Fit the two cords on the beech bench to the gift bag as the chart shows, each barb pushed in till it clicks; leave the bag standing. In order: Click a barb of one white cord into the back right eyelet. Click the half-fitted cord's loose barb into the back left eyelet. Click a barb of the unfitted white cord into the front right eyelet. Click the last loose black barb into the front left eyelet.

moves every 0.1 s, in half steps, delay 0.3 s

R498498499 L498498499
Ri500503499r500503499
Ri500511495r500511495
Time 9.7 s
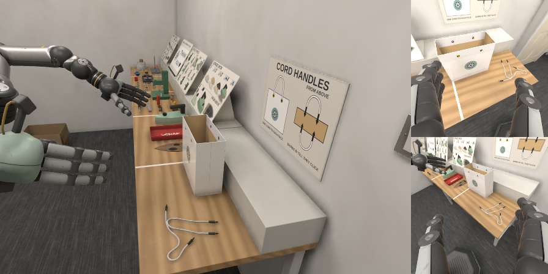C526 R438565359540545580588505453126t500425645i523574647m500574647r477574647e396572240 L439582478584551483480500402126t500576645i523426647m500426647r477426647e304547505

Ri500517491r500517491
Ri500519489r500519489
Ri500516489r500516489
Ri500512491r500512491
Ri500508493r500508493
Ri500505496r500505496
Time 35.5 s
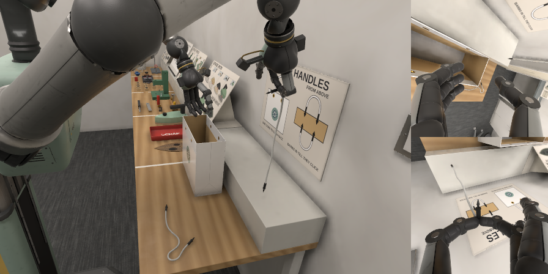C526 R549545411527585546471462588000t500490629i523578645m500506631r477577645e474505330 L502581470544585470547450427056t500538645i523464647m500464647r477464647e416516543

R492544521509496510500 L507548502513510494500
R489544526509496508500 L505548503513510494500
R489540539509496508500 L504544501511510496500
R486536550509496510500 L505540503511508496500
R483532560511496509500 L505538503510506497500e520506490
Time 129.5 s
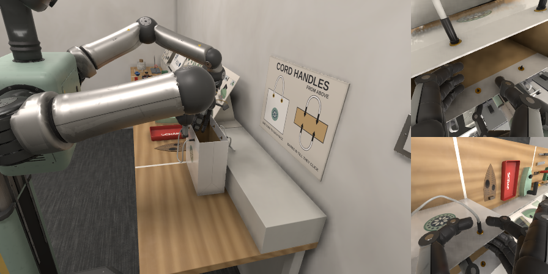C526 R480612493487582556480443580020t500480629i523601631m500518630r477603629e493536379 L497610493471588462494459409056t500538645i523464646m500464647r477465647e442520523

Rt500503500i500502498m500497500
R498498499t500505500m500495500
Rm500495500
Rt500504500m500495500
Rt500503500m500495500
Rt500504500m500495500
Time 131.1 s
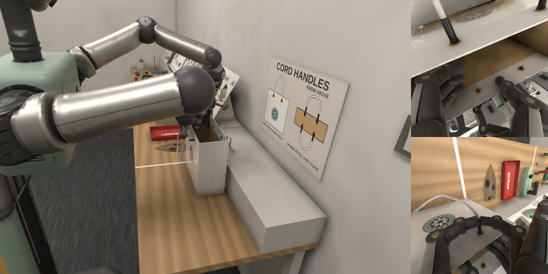C526 R480612493487582556480443580000t500489630i523599632m500506632r477602629e493537379 L497610493471588462494459409056t500538645i523464646m500464647r477465647e442520523

Ri500493505r500494505
Rt500506497i500493504m500490495r500493505
Rt500504497i500493504m500493496r500493505
R499498496501500502500t500506496i500496502m500490494r500497502 L495498497
R499498496499500504500t500509494i500496502m500486491r500497502 L493498496
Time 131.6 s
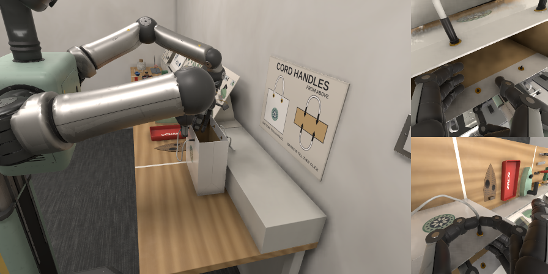C526 R480612494487582556480443580000t500490630i523591638m500506632r477594636e493537379 L497610493471588462494459409056t500538645i523464646m500464647r477465647e442520523

R499496498500500506500t500510493i500495503m500484489 L490496495
R498496499500500506500i500494503m500483489r500497502 L488496493500498500500
R497496497499500504500t500510493r500497502 L490498495
Rt500510494i500496502m500485490 L493498496
R501498498 L493498496
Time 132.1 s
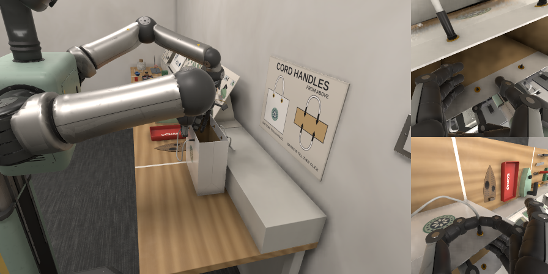C526 R480612493483582555483442580000t500490630i523582643m500506632r477588641e493537379 L495609493471588462494459409056t500538645i523464646m500464647r477465647e441520525

R503498497 L490498495
R503498497 L490498495
Rt500507495i500501499m500488492r500501499
Rt500505497i500506497m500492495r500503498
Rt500504497i500510495r500505496 Lt500501500
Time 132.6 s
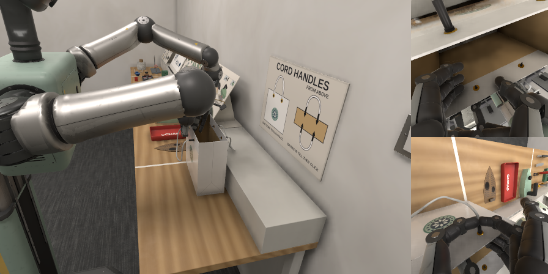C526 R480612493483582555483443580000t500490630i523578645m500506632r477586642e493537379 L494609492471588462495459409056t500537645i523464646m500464647r477464647e440520526

Ri500512494m500492495
R506496498i500510494r500505496 L493500496
R510496499i500507495r500505496 L490500495
R515496500i500505496r500505497 L486500494t500502500
R516496499 L484500495
